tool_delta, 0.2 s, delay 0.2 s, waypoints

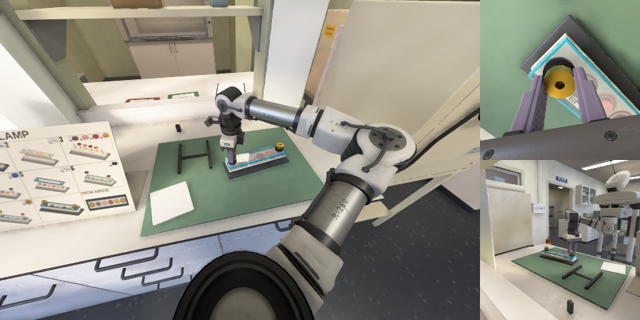R -30 434 445, 0 100 0, 19 0 98, 29. Base. Head 3 46. Camera 519, 0 71 70, 100 0 0

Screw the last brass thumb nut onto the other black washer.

R500500502500500609492 B500499500 E501500
